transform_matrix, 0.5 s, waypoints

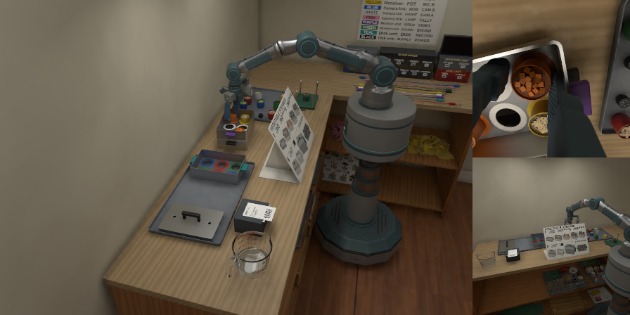R 738 207 90, 0 -1 -100, -42 -91 1, 55. Base. Camera 154 1964 1116, 26 -77 -58, -95 -30 -3
matrix: 0.909 -0.416 -0.002 0.738 -0.416 -0.909 -0.006 0.207 0.001 0.007 -1.000 0.090; gripper: 0.055
base: 0.000 0.000 0.000

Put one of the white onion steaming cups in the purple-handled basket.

matrix: 0.833 -0.553 -0.008 0.741 -0.553 -0.833 -0.004 0.157 -0.004 0.007 -1.000 0.147; gripper: 0.058
